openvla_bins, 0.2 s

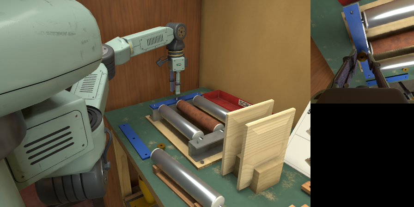R 94 -66 982, 6 91 42, 21 40 -89, 28. Base. Camera 477, -6 -90 -42

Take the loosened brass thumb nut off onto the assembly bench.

119 122 133 128 122 125 0 128 128 128
